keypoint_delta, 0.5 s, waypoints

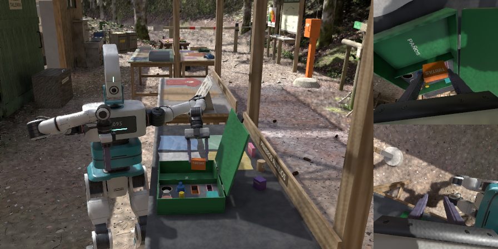R -367 706 1447, -1 100 0, -33 0 94, 51. L 65 758 1620, 4 82 -57, 99 -11 -8, 76. Base. Camera 903, 0 33 94, 100 -1 0

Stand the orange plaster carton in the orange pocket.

R500500500 L463510423558500576588499476 B500500500
